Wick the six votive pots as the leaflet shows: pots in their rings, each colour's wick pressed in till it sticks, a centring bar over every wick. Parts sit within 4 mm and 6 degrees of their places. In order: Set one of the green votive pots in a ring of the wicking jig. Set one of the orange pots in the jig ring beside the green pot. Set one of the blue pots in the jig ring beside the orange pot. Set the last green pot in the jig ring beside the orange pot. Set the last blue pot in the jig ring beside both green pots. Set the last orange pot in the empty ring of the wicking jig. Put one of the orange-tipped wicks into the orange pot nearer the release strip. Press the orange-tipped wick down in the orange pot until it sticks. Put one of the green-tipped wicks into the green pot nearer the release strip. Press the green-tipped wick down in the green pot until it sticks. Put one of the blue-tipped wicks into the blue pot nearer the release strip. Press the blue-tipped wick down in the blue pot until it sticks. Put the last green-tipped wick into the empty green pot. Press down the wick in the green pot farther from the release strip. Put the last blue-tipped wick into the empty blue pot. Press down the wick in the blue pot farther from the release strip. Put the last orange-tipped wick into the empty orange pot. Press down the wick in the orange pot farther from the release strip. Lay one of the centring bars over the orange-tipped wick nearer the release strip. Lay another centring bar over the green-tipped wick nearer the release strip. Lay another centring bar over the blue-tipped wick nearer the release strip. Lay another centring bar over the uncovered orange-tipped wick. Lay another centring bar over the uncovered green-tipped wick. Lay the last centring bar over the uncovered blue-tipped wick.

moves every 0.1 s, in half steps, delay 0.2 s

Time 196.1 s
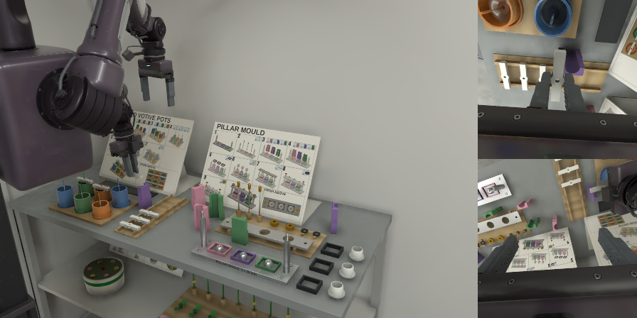C521 R436583578500600500426500567110e439493496 L402652598511599493551500586018e325566598

L456502514
L471500509
L486500502
hold
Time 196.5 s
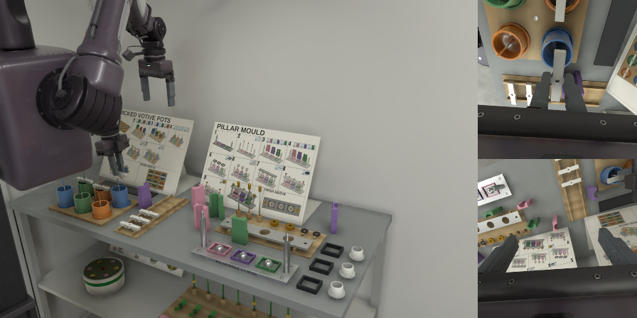C521 R437583578500600500426500567110e439493496 L390652602511599493551500586018e313564594

hold
hold
L499502496
L497506496
L497508496
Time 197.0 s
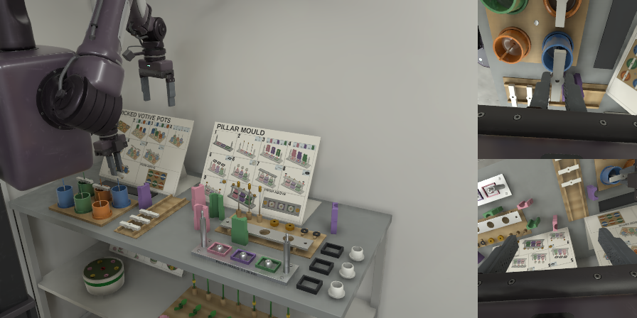C521 R437583578500600500426500567110e439493496 L389653603511599493551500586018e312563594

L500512498
L502520498
L501528496
L499534496
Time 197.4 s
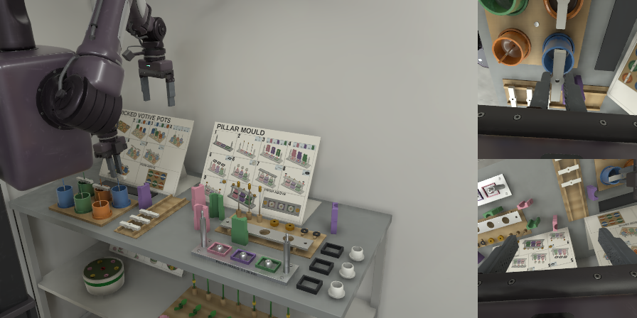C521 R436583578500600500426500567110e439493496 L388654602511599493551500586018e312564594

L500534498e513506504
L500530498
L502520498502500500500
L499510496
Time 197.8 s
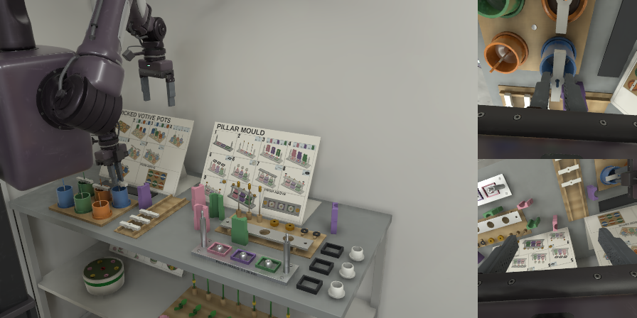C521 R437583578500600500426500567110e439493496 L388662602511599493551501586018e314566594

hold
hold
hold
L500498498500500500513
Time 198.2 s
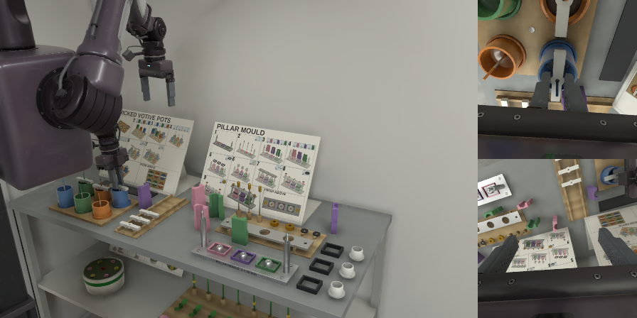C521 R436583578500600500426500567110e439493496 L388665602511599494551500586018e314567594

hold
hold
hold
hold
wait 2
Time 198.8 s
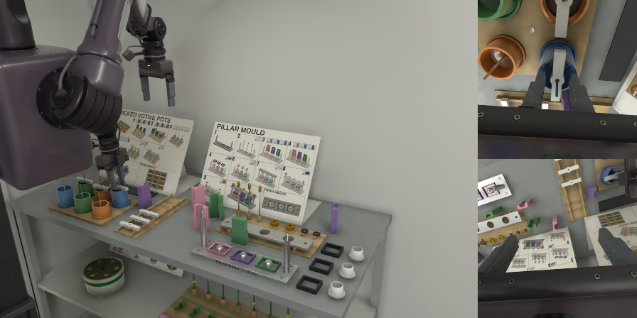C521 R437583578500600500426500567110e439493496 L388665603511599494551500586031e314567594

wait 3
L499486496
L499464496
L503440495
L509420492
L526436475
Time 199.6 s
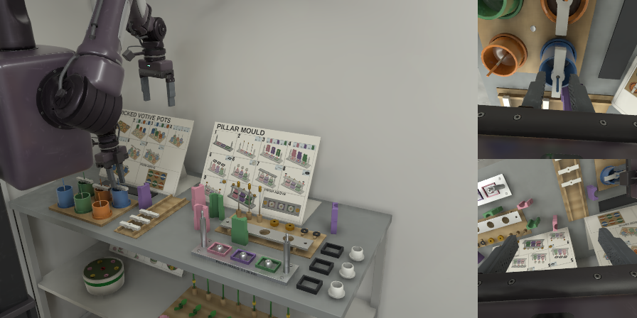C521 R437583578500600500426500567110e439493496 L388662602511599494551500586031e313565594

L555484454
L577520440
L582534435
L579536438e583532512
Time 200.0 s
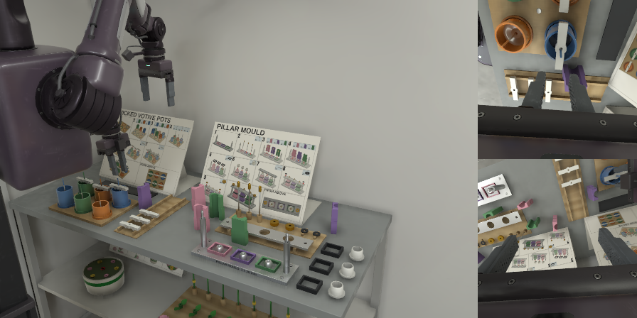C521 R436583578500600500426500567110e439493496 L392650599511599494550500586031e317564596

L573538441e580530506
L560540449e571530500
L540548463e552528495
L523548478
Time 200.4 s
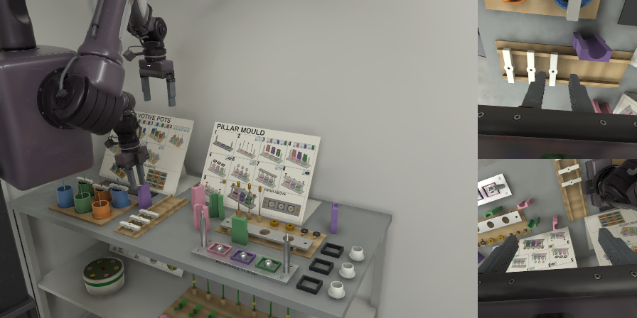C521 R437583578500600500426500567110e439493496 L413659585510599494551500586031e335571599

L508540490
L501524496
hold
L500500498
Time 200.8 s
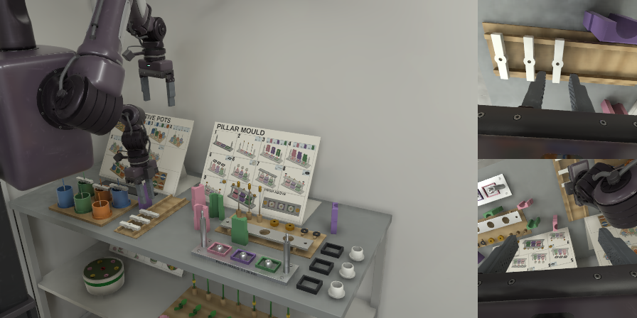C521 R437583578500600500426500567110e439493496 L419669580510599494551500586031e343577597

hold
hold
L502512498
L502526498
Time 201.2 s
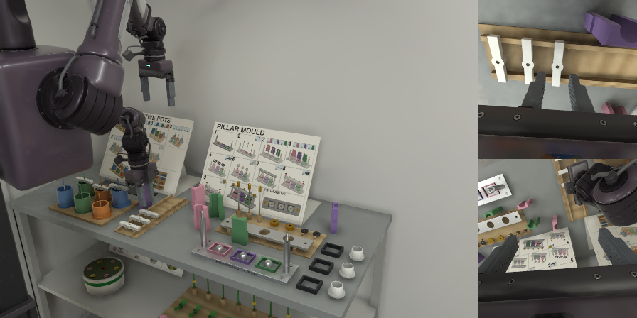C521 R436583578500600500426500567110e439493496 L418671580511599494551500586031e343577597

L499534496
L497534496
L500526498
L499518496
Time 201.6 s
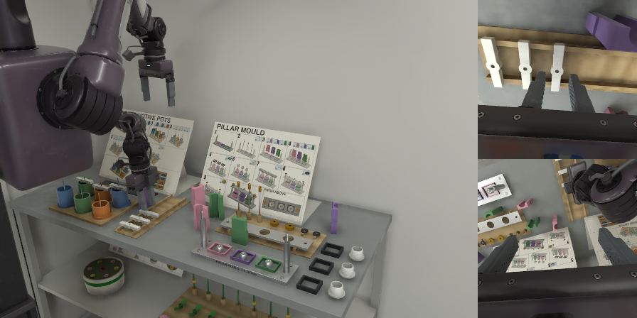C521 R437583578500600500426500567110e439493496 L419676579510599494551500586031e344580596

L499508496
hold
L502498498
hold
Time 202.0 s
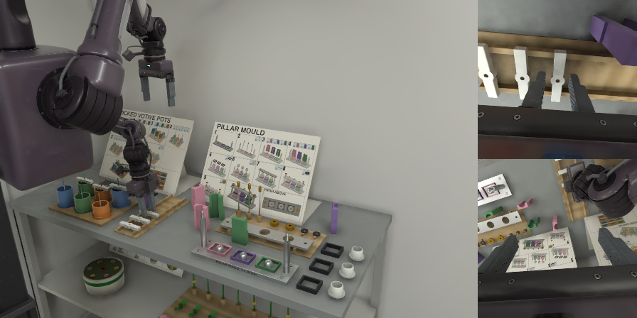C521 R436583578500600500426500567110e439493496 L418681579511599494551500586031e344582596

L500498498500500500481
L500498498
hold
hold
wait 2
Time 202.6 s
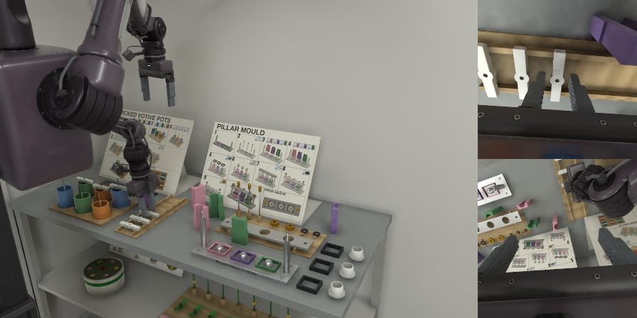C521 R437583578500600500426500567110e439493496 L419681579511599494551500586030e344582596

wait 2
L500496498500500500493
L500478498500500500504
L498456498
L489434498
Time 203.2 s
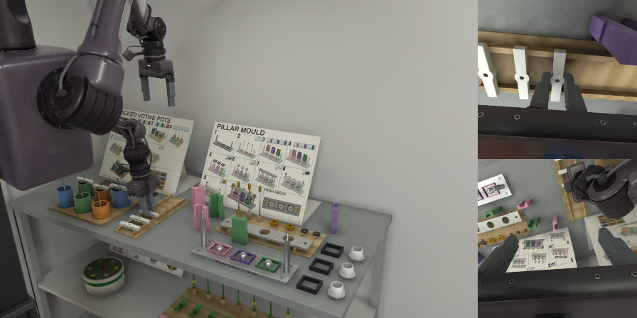C521 R437583578500600500426500567110e439493496 L419680580511599493551500586018e344582596

L475424498
L454428502
L429440502
L414460505
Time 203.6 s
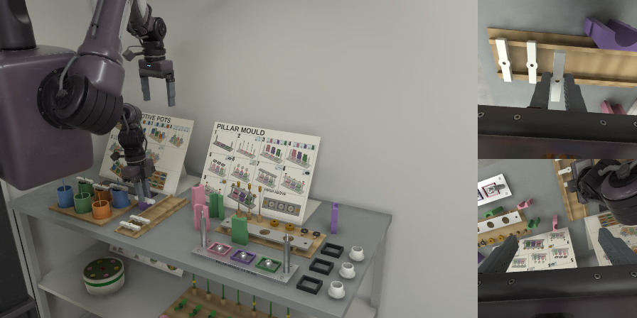C521 R437583578500600500426500567110e439493496 L415666580511599494551500586018e339576597

L405480504e409468487
L407492504e411468481
L414494505e421470475
L425496503
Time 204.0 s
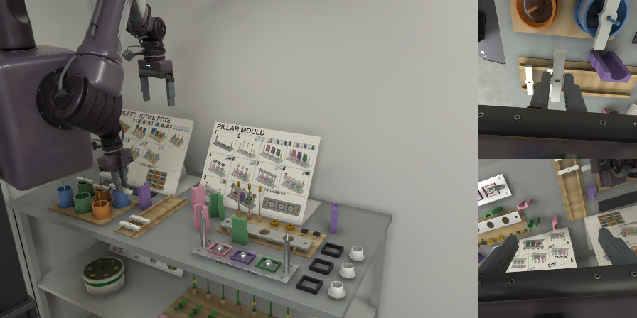C521 R436583578500600500426500567110e439493496 L395658581511599494550500586018e321569596

L440496502
L456498502
L470498501
L484498499
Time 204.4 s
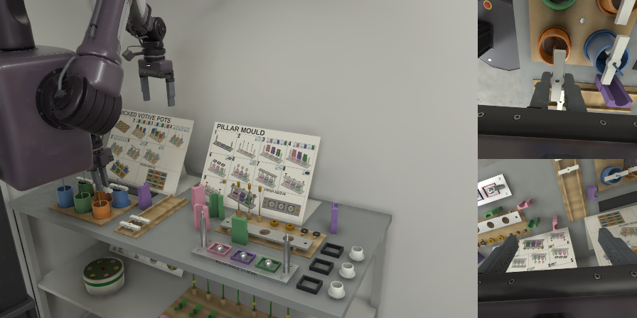C521 R436583578500600500426500567110e439493496 L380657582511599494551500586018e305563590

hold
L499498496
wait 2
L500502498
L498506498
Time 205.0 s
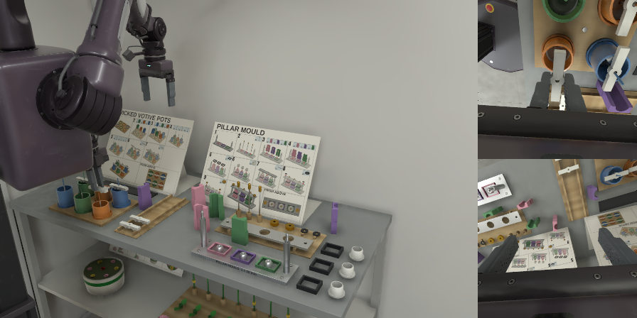C521 R437583578500600500426500567110e439493496 L377657583511599493551500586018e301561588

L500510498
L500512498
L500520498
L500528498
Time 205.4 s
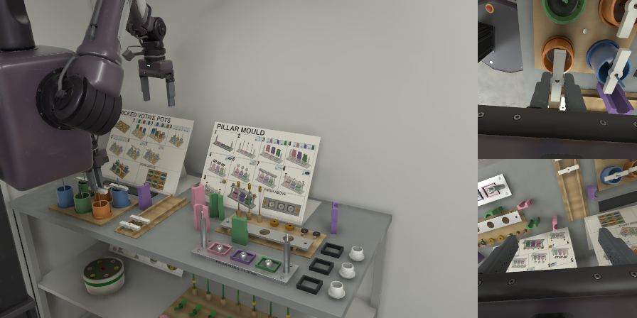C521 R436583578500600500426500567110e439493496 L377659583511599493551500586018e301561588

L501534496
L501536496
L500530498
L500522498
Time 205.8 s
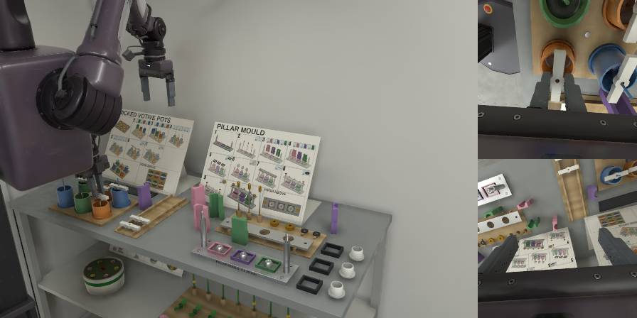C521 R436583578500600500426500567110e439493496 L377665583511599493551500586018e303564589

L499510496
hold
hold
L500498498502500500513
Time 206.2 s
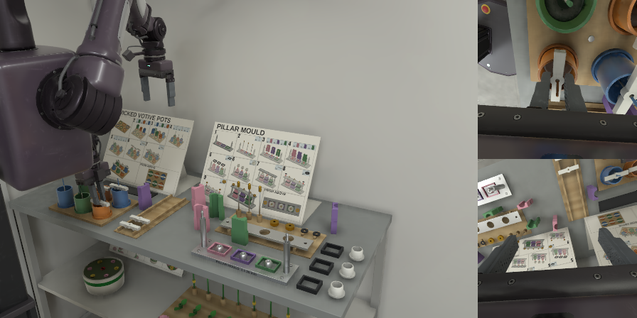C521 R437583578500600500426500567110e439493496 L377671583511599493551500586018e304566589

hold
L500498498500500500500
hold
hold
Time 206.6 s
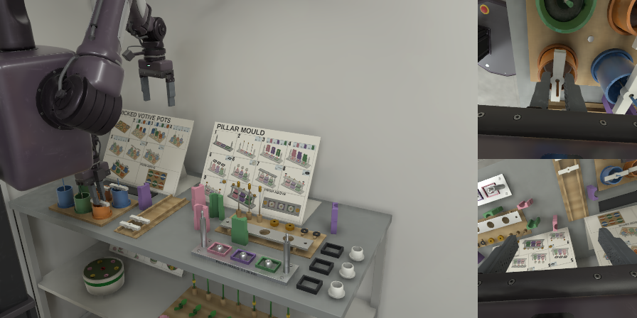C521 R437583578500600500426500567110e439493496 L377670583511599494551500586023e304566589

hold
L502488498
L502466498
L501440496
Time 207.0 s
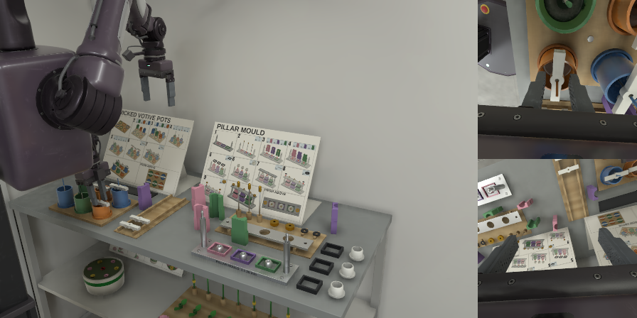C521 R437583578500600500426500567110e439493496 L377670583511599494551500586031e304566589

L501418494
L515426483500500498500
L542456462497500496500
L564496446495500493500e549520526
